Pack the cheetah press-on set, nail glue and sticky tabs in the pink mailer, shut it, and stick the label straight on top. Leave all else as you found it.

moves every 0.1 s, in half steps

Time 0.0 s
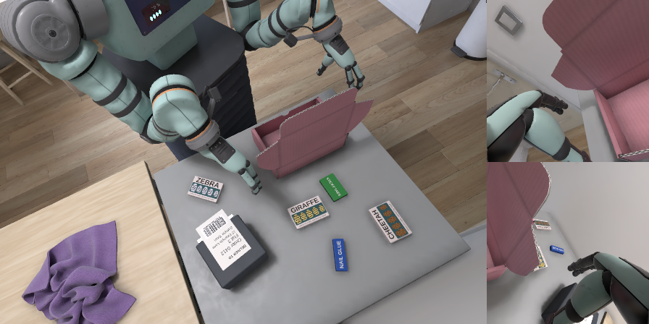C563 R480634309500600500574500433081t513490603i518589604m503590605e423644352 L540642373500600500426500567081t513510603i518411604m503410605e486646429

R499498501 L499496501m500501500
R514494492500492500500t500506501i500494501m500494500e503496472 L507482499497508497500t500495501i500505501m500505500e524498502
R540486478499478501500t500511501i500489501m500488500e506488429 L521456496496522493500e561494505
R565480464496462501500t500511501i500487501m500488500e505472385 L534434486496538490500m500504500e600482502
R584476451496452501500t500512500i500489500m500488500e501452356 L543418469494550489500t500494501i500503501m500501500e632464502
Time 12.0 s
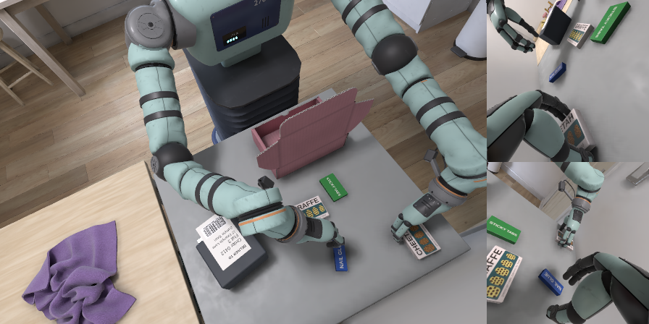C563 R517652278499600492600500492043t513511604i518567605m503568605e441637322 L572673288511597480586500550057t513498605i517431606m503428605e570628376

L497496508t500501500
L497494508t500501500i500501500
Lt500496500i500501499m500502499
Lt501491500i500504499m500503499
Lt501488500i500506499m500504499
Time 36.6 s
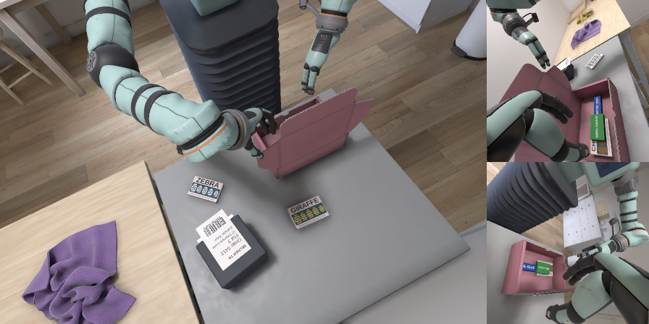C563 R494624322532594489534499594044t513511605i518567606m503568605e423593352 L525633366501600499549501587044t512489605i518433606m504433605e586586441

L537484475492566486500
R499498501500500500500 L537486475490564487500
L537486475487564490500
L537484475486564491500
L538482476486564491500
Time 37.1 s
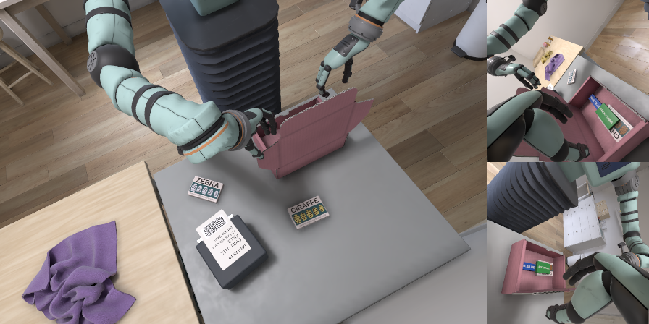C563 R495624321532594489533499594044t513511605i518567606m503568605e424594352 L536629359506599485590501544044t512489605i518433606m504432605e585585440

R497496503 L538480476486564494500
L538476476484564496500
R497496503 L537472475484564496500
L534472478484560499500
L533474479487554501500
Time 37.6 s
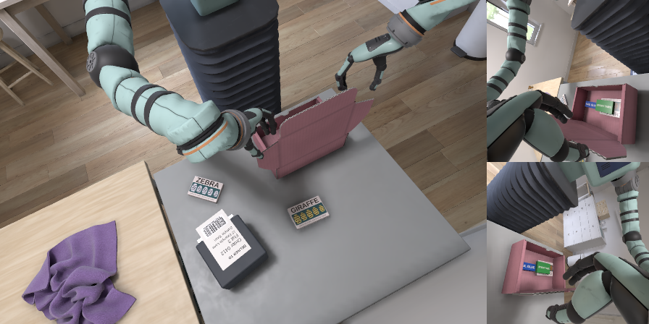C563 R494624321532594489534500594044t513511605i518567606m503568605e423594352 L546623351495595471599501487044t512489605i518433606m504432605e579586431

L528490483490544501500
L521504487492532500500
L511506494496518499500
hold
hold
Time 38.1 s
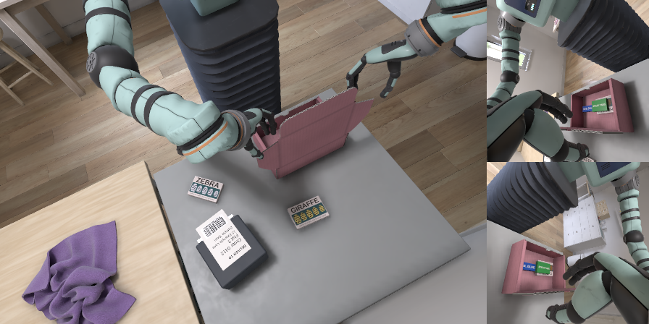C563 R494624321532594489534499594044t513511605i518567606m503568605e423594352 L550624348488594468594501466044t512489605i518433606m504432605e573585424

hold
hold
L499498501
L497498503
hold
hold
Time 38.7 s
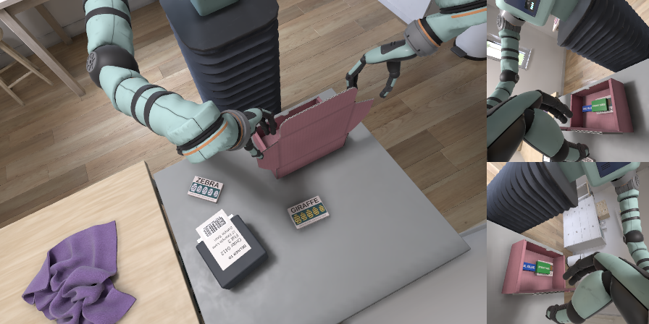C563 R494624321532594489534499594044t513511605i518567606m503568605e423594352 L550624348488594468594501466044t512489605i518433606m504432605e573585424

hold
R497516503t500506500i500495500m500495500 L497516503499500499500t500495500i500505500m500505500
R497536503497500500500 L496536504
R497540503i500495500m500495500 L497540506497500500500t500495500i500505500m500505500
R497534503t500505500i500494500m500495500 L499534504t500495500i500506500m500505500
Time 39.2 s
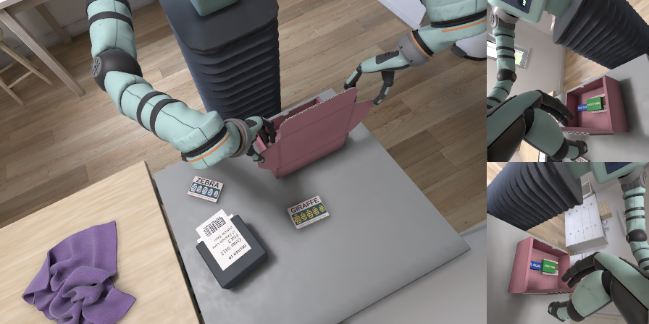C563 R494631321532594488534500594034t513516605i518562606m503563605e423597353 L550631349488594467594500466034t513484605i518438606m504438605e573589425

R499524504t500505500i500494500m500495500 L499524504t500496500i500506500m500505500
R500516503t500505500i500494500m500495500 L499516504t500496500i500506500m500505500
R500506503t500505500i500493500m500495500 L499506501t500495500i500506500m500505500
R497500503t500505500i500493500m500495500 L499500501t500495500i500506500m500505500
R497498503t500505500i500493500m500495500 Lt500495500i500506500m500505500
